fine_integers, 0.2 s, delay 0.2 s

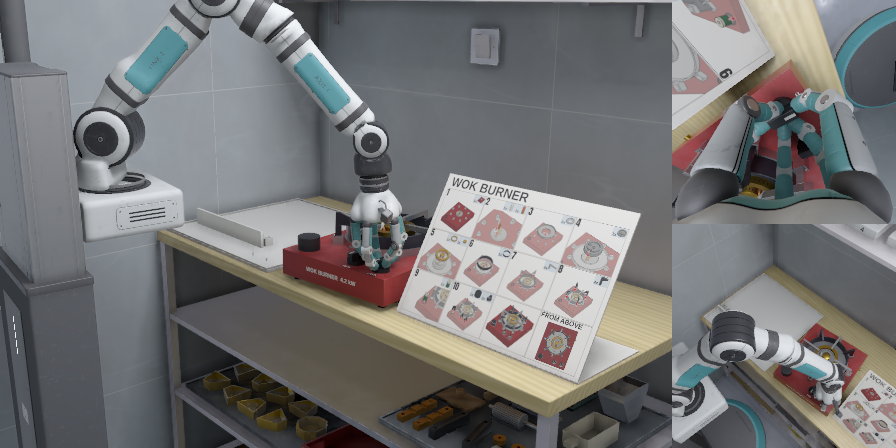R 499 -307 93, 6 -5 -100, -21 97 -6, 9, tips 0 -15 146, 24 -6 145, 5 10 145, -6 10 144, -24 -7 145. Base. Camera -443 -1584 626, 53 80 -28, 84 -55 -1
49922,-30741,9305,-3339,30652,-880,905,0,-1476,14576,2391,-589,14467,495,987,14487,-646,985,14423,-2365,-683,14492,0,0,0

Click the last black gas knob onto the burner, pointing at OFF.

49937,-30728,9597,-3352,30703,-796,833,0,608,13229,-236,88,12919,-965,-1356,12475,817,-1137,12524,328,51,12839,-4,-6,0
